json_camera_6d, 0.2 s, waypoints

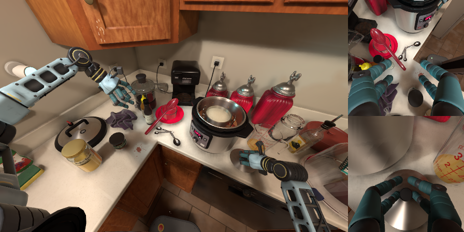R 374 210 617, -9 9 99, 99 -9 10, 9, tips 19 -14 129, 19 11 128, -19 19 131, -19 -19 131. L -208 -80 547, 57 53 63, 11 70 -70, 57, tips 18 36 131, 19 -36 131, -19 -36 131, -19 36 131. Base. Head 10 45. Camera 623, 0 -71 -71
{"right": {"position": [0.374, 0.210, 0.617], "rotation": [-0.102, -0.992, 0.078, 0.991, -0.095, 0.096], "gripper": 0.009, "thumb": [0.019, -0.014, 0.129], "index": [0.019, 0.011, 0.128], "middle": [-0.019, 0.019, 0.131], "ring": [-0.019, -0.019, 0.131]}, "left": {"position": [-0.208, -0.080, 0.547], "rotation": [0.813, -0.470, -0.343, 0.111, 0.704, -0.701], "gripper": 0.057, "thumb": [0.018, 0.036, 0.131], "index": [0.019, -0.036, 0.131], "middle": [-0.019, -0.036, 0.131], "ring": [-0.019, 0.036, 0.131]}, "base": [0.000, 0.000, 0.000], "head": [0.175, 0.785]}

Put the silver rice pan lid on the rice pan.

{"right": {"position": [0.375, 0.209, 0.613], "rotation": [-0.103, -0.992, 0.078, 0.991, -0.095, 0.096], "gripper": 0.000, "thumb": [0.019, -0.008, 0.126], "index": [0.019, 0.003, 0.124], "middle": [-0.019, 0.001, 0.124], "ring": [-0.019, -0.001, 0.124]}, "left": {"position": [-0.208, -0.080, 0.547], "rotation": [0.813, -0.471, -0.343, 0.112, 0.704, -0.702], "gripper": 0.057, "thumb": [0.018, 0.037, 0.131], "index": [0.019, -0.036, 0.131], "middle": [-0.019, -0.036, 0.131], "ring": [-0.019, 0.037, 0.131]}, "base": [0.000, 0.000, 0.000], "head": [0.174, 0.785]}
